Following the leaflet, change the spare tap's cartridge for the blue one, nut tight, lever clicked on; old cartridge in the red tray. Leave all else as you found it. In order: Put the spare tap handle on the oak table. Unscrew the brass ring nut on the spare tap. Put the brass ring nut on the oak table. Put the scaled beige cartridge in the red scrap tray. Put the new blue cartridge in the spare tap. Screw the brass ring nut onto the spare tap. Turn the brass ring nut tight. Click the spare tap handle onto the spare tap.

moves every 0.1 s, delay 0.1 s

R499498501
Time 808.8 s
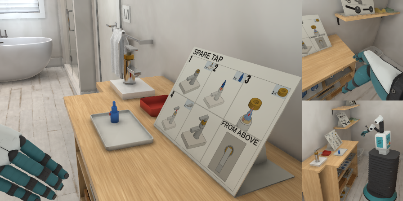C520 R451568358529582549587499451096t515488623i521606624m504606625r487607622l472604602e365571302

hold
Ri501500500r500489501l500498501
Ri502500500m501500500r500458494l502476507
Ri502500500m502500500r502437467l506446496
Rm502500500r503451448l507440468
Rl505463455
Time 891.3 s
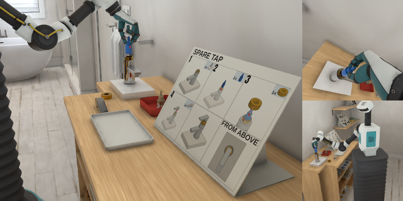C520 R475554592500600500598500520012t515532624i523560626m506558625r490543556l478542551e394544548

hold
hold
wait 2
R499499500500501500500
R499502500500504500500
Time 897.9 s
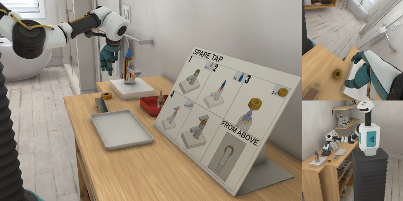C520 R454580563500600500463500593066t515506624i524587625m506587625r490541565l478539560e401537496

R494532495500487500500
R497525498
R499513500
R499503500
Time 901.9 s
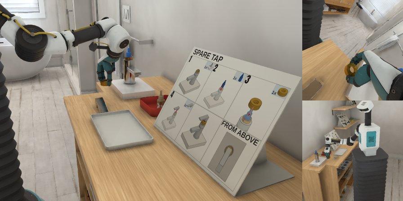C520 R452589561500600500444500583040t516520624i523575625m506576625r490543556l478542551e400541503

R513447520500507500500t502526493
R517450525500509500500m499487496
R518453528500510500500
R520456529500510500500
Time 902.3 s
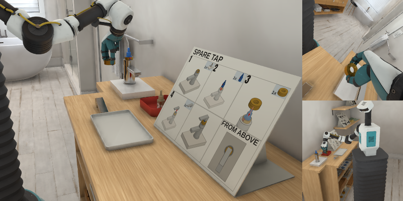C520 R457568568500600500452500588040t515520624i524575625m506576625r490543556l478542551e406535507

R522466531500509500500
R523477533500506500500
R523490533
R522497533500501499500
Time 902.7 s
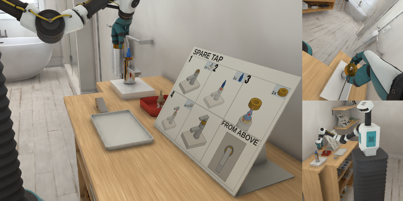C520 R467555580499600500463500593040t515520624i524575625m506576625r490543556l478542551e411529526

R518501527
R513501520
R506500510
hold
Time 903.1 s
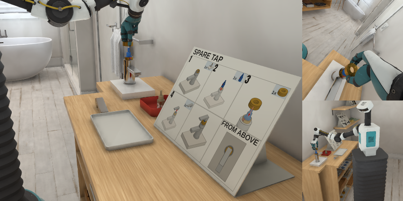C520 R475555592499600500464500593040t515520624i524575625m506576625r490543556l478542551e413518543

hold
hold
hold
hold
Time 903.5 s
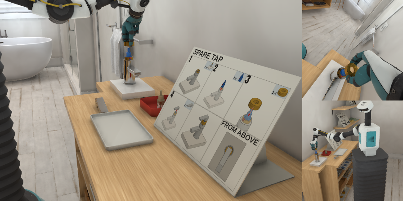C520 R476555592500600500463500593040t515520624i524575625m506576625r490543556l478542551e414517545

hold
hold
hold
R497497499
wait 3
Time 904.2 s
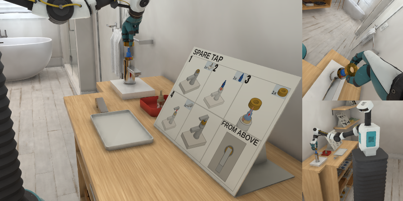C520 R475555592500600500463500593040t515520624i524575625m506576625r490543556l478542551e413517545

R497505498500498500500
R497512497500496500500
R497515497500496500500
R497511499
R497509499
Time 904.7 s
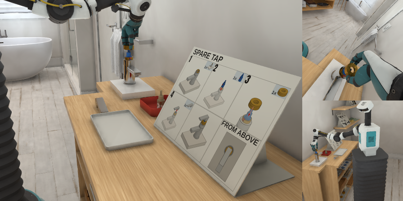C520 R475560591499600500460500592040t515520624i524575625m506576625r490543556l478542551e413516545

R497508499
R498504499
R498500500
R498497500500500499500
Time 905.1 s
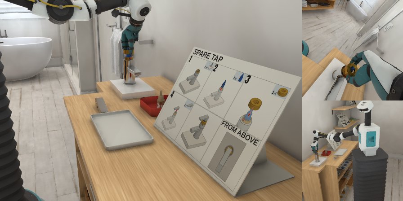C520 R475564591499600500459500591040t515520624i524575625m506576625r490543556l478542551e413517546

hold
R497498499
hold
hold
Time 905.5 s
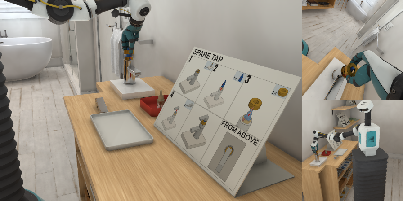C520 R475564591500600500459500591040t515520624i524575625m506576625r490543556l478542551e413517545

R498498500
R498500500
R497503500
R497504499
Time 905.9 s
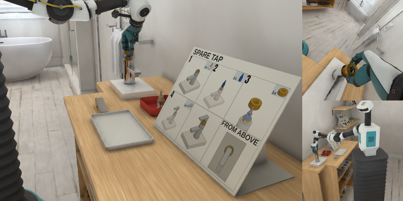C520 R475565592500600500459500591040t515520624i524575625m506576625r490543556l478542551e413517546

R497504499
R497505499
R498498500
R498497499
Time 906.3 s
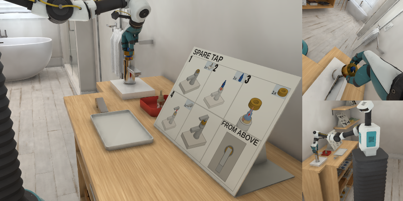C520 R475565592501600501459500591040t515520624i523574625m506575624r490543556l478542551e413517546

hold
hold
hold
hold
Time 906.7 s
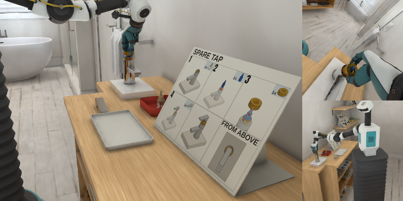C520 R475565592500600500459500591040t515520624i523574625m506575624r490543556l478542551e413517546

hold
R497499499
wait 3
R498497499
hold
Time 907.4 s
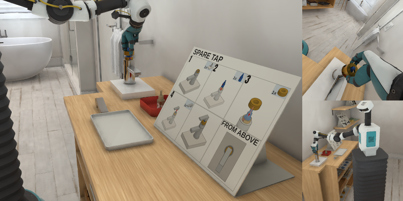C520 R475565591500600500459500591040t515520624i523574625m506575624r490543556l478542551e413517546

R497497500t501526493m501488497
R496496501
R497497501
R498498501
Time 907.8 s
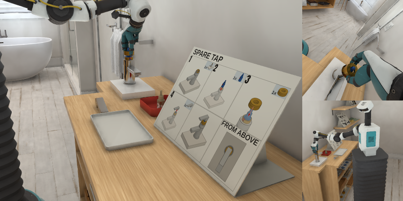C520 R475565591500600500459500591040t515520624i524574625m507576625r490543556l478542551e413518545

R498498501
R497499500t502525494i498488498
R497499500
R498500499
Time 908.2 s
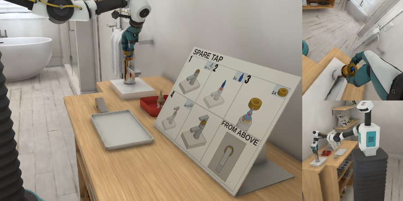C520 R475565592500600500459500591040t514520624i524575625m507576625r490543556l478542551e413517546

hold
R497499499t503524494m499488497
R497499500
R497500500
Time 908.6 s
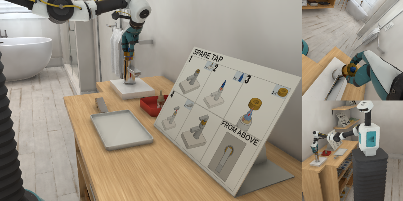C520 R475566592500600500459500591040t515520624i523575625m507576625r490543556l478542551e413517546

R497500500
hold
R497499499
R498499499
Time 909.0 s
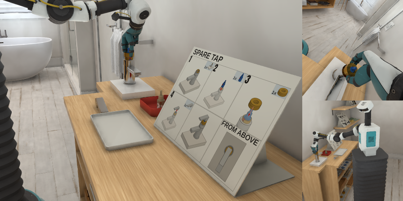C520 R475567592500600500459500591040t515520624i523575625m506575625r490543556l478542551e413517546

R498500499
R497499500
R497500500
hold
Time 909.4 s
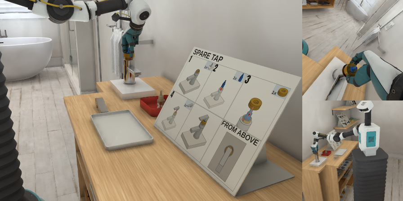C520 R475568592500600500459500591040t516520624i523575625m506575625r490543556l478542551e413517546

R497500499499500500500
hold
R497500499500500500500
hold
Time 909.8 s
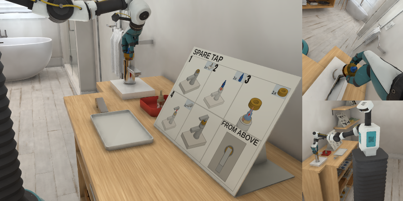C520 R475568592500600500459500591040t516520624i523575625m506575625r490543556l478542551e413516547

R497500499501500501500
hold
R498497500500500500500
hold
